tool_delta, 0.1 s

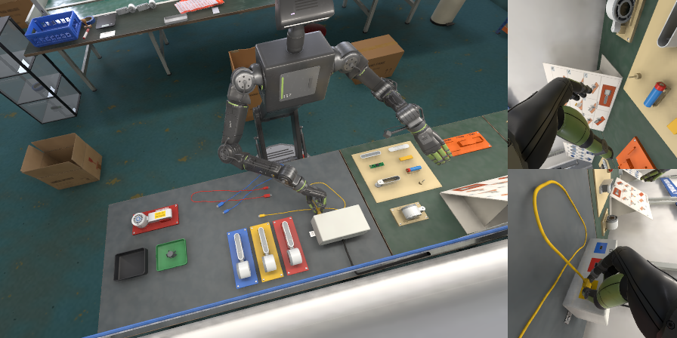R 210 990 337, 17 69 -70, 98 -4 20, 3, tips 15 34 124, 17 59 125, 7 45 63, -10 43 56, -22 42 51. L 696 879 549, 73 68 11, -14 -1 99, 96, tips 15 12 123, 21 -106 124, 4 -106 125, -13 -107 122, -28 -104 102. Base. Camera 1043, -6 87 49, 100 7 0

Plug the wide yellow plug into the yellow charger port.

R492496504501500500497t503526489i503476489m500500500r500500500l500500500 L500500500
